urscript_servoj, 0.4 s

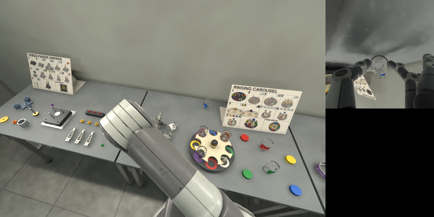R joints -70 55 -22 106 -65 44 53, 543 283 43, 59 -44 -68, 70 69 16, 44, tips 0 -36 176, 30 116 164, 0 32 178, -30 116 164. Torso joints 747. Base. Camera 16 178 854, 64 17 -75, 25 -97 0
servoj([-1.2173, 0.9563, -0.3826, 1.8460, -1.1404, 0.7606, 0.9193])
rq_move(181)
set_thumb([0.000, -0.036, 0.176])
set_index([0.030, 0.116, 0.164])
set_middle([0.000, 0.032, 0.178])
set_ring([-0.030, 0.116, 0.164])
set_torso([0.747])
set_base([0.000, 0.000, 0.0000])

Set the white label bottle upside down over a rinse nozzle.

servoj([-1.0473, 0.6381, -0.3072, 1.9843, -0.9713, 0.7794, 0.7107])
rq_move(206)
set_thumb([0.000, -0.014, 0.169])
set_index([0.030, 0.103, 0.173])
set_middle([0.000, 0.000, 0.166])
set_ring([-0.030, 0.104, 0.172])
set_base([0.000, 0.000, -0.0001])
